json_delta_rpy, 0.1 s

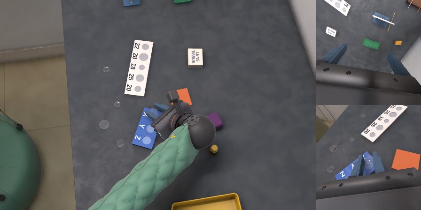R 758 -232 35, -39 68 -62, 87 50 0, 24. L 872 163 296, 0 0 -100, 0 100 0, 110. Camera 641 -751 1207, 10 41 -91, 97 -24 0

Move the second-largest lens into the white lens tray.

{"right": {"position": {"x": -1.7, "y": 18.2, "z": 3.0}, "grip": 0.20}, "left": {"position": {"x": -0.4, "y": -0.1, "z": 0.3}}}
